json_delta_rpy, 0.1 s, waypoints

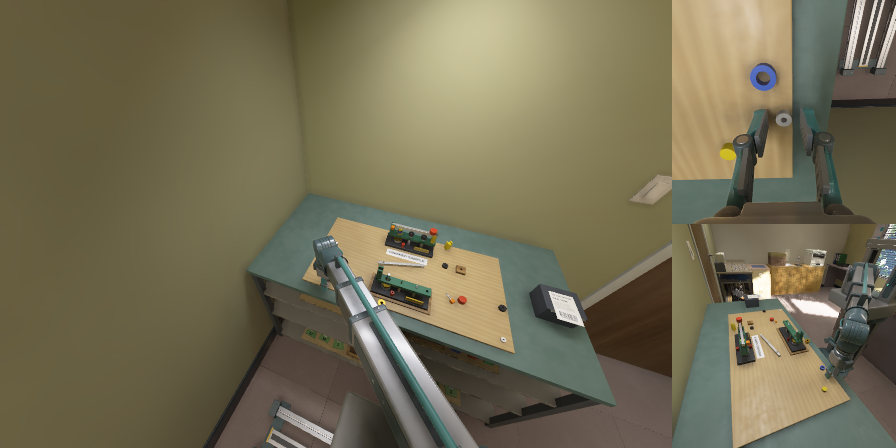R 491 425 28, 0 0 -100, -100 -1 0, 35. Base. Camera 32 201 844, 68 27 -69, 37 -93 0

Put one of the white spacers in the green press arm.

{"arm": {"position": {"x": 0.0, "y": 0.0, "z": -0.5}, "rotation": {"roll": -0.3, "pitch": 0.3, "yaw": 0.4}, "grip": 0.00}, "base": {"forward": 0.0, "left": 0.2, "turn_left": 0.0}}
